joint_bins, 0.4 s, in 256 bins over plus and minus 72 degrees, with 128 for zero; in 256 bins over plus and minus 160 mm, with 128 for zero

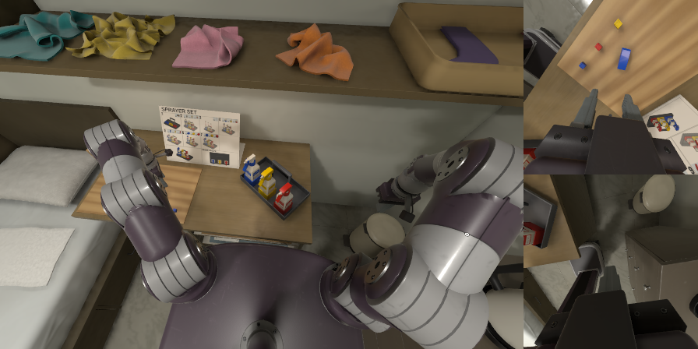R joints 33 -6 57 91 0 38 -33, 334 -361 292, 1 0 -100, 1 -100 0, 0. L joints 41 59 14 70 0 38 83, 428 507 150, -1 -1 -100, 82 57 -2, 46. Torso joints 833. Base. Camera 12 9 916, 55 6 -84, 11 -99 0

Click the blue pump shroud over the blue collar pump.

128 128 128 128 128 128 128 1 136 154 121 103 129 135 115 124 128 128 128 128
